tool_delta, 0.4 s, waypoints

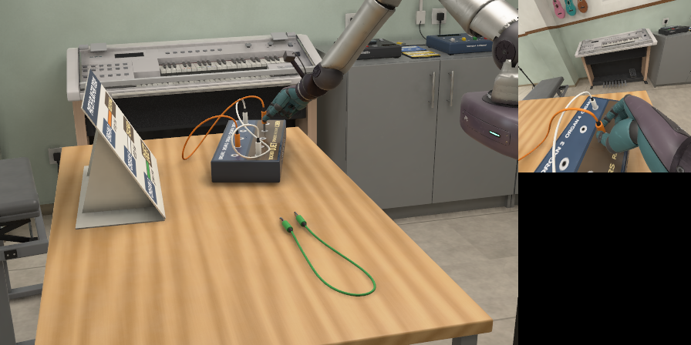R 6 514 1900, -72 69 -2, 0 2 100, 1, tips 15 36 124, 16 59 125, 7 45 62, -10 43 56, -22 42 50. Base. Camera 615, -1 34 94, 100 3 0

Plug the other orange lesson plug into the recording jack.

R494501505500500500499t502514495i502486495m500499500r500500500l501499500 B500500500
